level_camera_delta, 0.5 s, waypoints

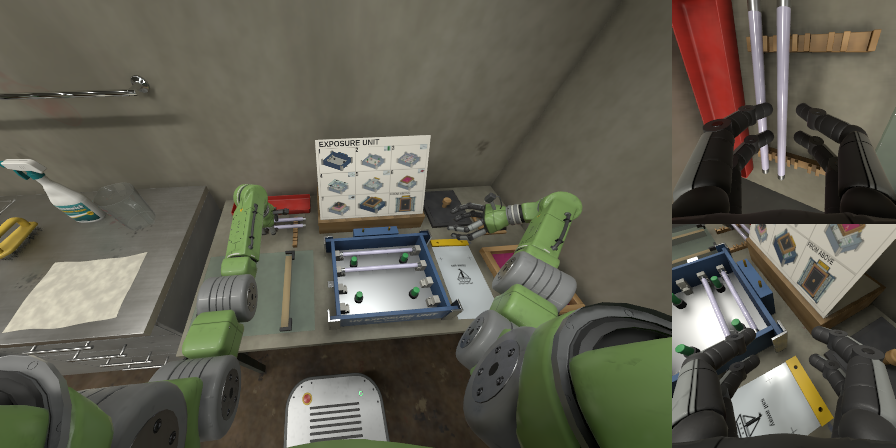R 411 600 488, -69 64 33, 43 0 90, 62, tips 18 -39 146, 18 39 147, -18 39 147, -18 -39 147. L -260 704 567, -3 93 35, 7 35 -93, 25, tips 19 21 146, 18 -21 147, -18 -20 146, -18 20 147. Base. Camera 770, 0 78 63, 100 0 0

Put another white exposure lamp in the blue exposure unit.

R500500500500500500501t500500500i500500500m500500500r500500500 L487508506501500500499t500500500i500500500m500500500r500500500 B500500500
